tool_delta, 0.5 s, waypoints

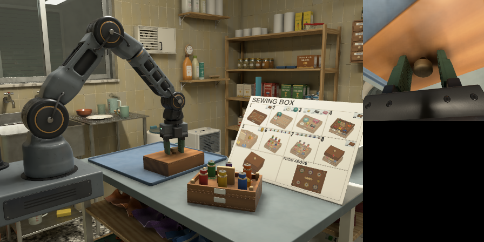R -35 310 1160, 0 100 0, 92 0 38, 44. Base. Camera 381, 0 17 99, 100 2 0

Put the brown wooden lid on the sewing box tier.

R500500500500500500456 B500500500
